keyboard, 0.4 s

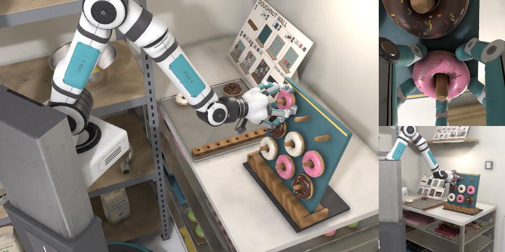R 257 852 1069, 88 23 42, -1 -87 50, 71, tips 0 -43 147, 39 -13 146, 26 35 147, -26 36 146, -42 -13 146. Base. Camera 1146, -2 66 75, 100 3 0

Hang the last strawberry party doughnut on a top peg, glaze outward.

> f1 s1 x3 thumb 0 -1 0 middle 1 2 1 ring -2 1 0 little -2 -1 0
